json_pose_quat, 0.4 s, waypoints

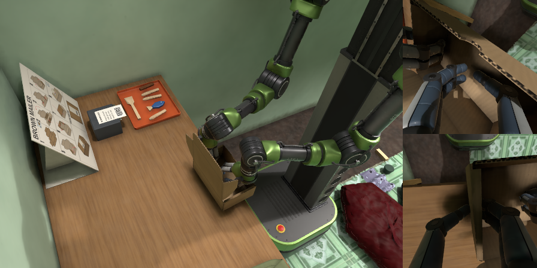R 509 -103 24, -1 10 -99, -5 99 10, 3, tips 0 -5 143, 12 15 145, -12 15 145. L 496 10 27, 26 -53 -80, -36 72 -59, 11, tips 0 15 146, 12 -13 147, -12 -14 147. Base. Camera 915 513 1019, -34 -56 -76, -88 46 5
{"right": {"position": [0.509, -0.103, 0.024], "rotation": [0.002, 0.024, -0.998, -0.051], "gripper": 0.003, "thumb": [0.000, -0.005, 0.143], "index": [0.012, 0.015, 0.145], "middle": [-0.012, 0.015, 0.145]}, "left": {"position": [0.496, 0.010, 0.027], "rotation": [0.071, -0.218, 0.925, -0.304], "gripper": 0.011, "thumb": [0.000, 0.015, 0.146], "index": [0.012, -0.013, 0.147], "middle": [-0.012, -0.014, 0.147]}, "base": [0.000, 0.000, 0.000]}

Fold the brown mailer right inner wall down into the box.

{"right": {"position": [0.509, -0.099, 0.018], "rotation": [0.001, 0.024, -0.998, -0.052], "gripper": 0.000, "thumb": [0.000, 0.019, 0.127], "index": [0.012, -0.004, 0.137], "middle": [-0.012, -0.003, 0.137]}, "left": {"position": [0.494, 0.011, 0.017], "rotation": [0.068, -0.219, 0.925, -0.302], "gripper": 0.036, "thumb": [0.000, 0.040, 0.150], "index": [0.012, -0.014, 0.146], "middle": [-0.012, -0.013, 0.147]}}
